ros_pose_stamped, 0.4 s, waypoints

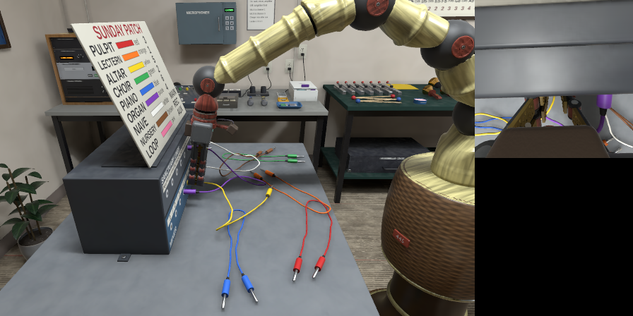R 776 -232 71, 17 -5 -98, -32 -95 0, 19. Base. Camera 895 552 494, -27 -87 -42, -95 30 -1
pose: {position: {x: 0.7756, y: -0.2319, z: 0.0706}, orientation: {x: 0.983, y: -0.163, z: 0.086, w: 0.013}}
gripper: {position: 0.0187}
base: {forward: 0.0000, left: 0.0000, turn_left: 0.000}

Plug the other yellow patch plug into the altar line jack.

pose: {position: {x: 0.7137, y: -0.2099, z: 0.1056}, orientation: {x: 0.980, y: -0.178, z: 0.085, w: 0.017}}
base: {forward: 0.0001, left: 0.0000, turn_left: 0.000}
